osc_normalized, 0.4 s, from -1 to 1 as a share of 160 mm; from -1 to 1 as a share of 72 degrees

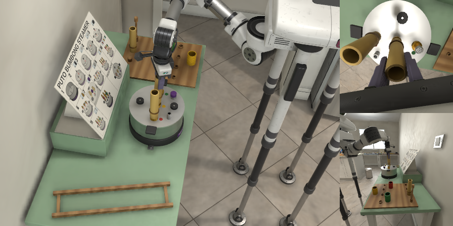R 599 177 261, 4 2 -100, 43 -90 0, 32. Base. Camera 437 1314 1481, 6 -63 -77, -99 -16 5

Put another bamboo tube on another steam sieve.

[0.024, 0.007, -0.085, -0.012, 0.027, 0.000, 0.07, 0.000, 0.000, 0.000]
